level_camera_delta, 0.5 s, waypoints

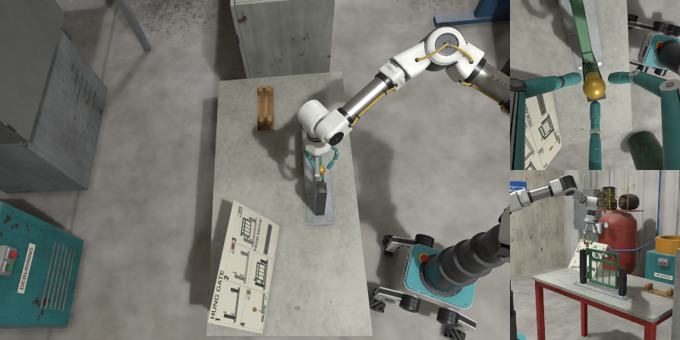R 76 1226 554, 9 99 -12, 75 -14 -64, 42, tips 0 -28 200, 24 14 199, -23 14 199. Base. Camera 1554, -11 90 42, 99 13 0

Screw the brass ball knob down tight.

R501499499513500509499i500500500m500500500 B500500500
